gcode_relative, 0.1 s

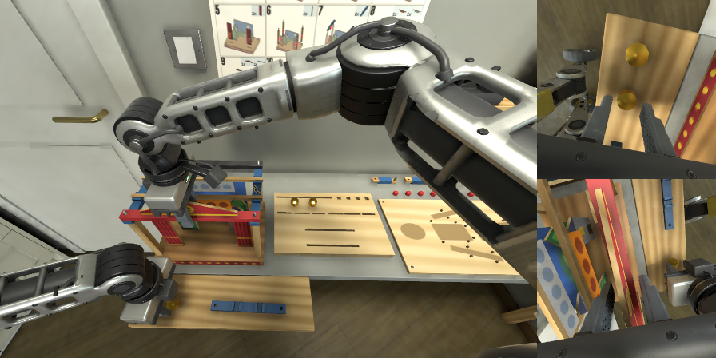R 378 123 226, 0 0 -100, -99 13 0, 32. L 267 205 48, 0 0 -100, 99 -17 0, 36. Base. Head -7 47. Camera 119 -10 592, 68 -8 -73, -12 -99 0

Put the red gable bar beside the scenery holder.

T1 G91 G1 X0.1 Y0.0 Z-0.3 A0.0 B0.0 C-0.5 S10.9
